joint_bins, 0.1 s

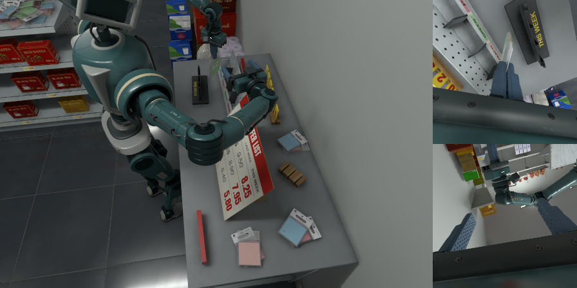R joints -13 108 2 111 -163 -58 -107, 401 -229 397, 17 98 -9, -99 17 0, 98. L joints 124 12 -128 90 -53 65 81, 471 47 245, 0 -1 -100, -39 92 -1, 0. Torso joints 484. Base. Camera -68 -825 993, 30 48 -82, 84 -54 0

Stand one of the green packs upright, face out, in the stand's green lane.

128 128 128 128 128 128 128 228 128 122 125 126 131 124 152 0 128 128 128 128
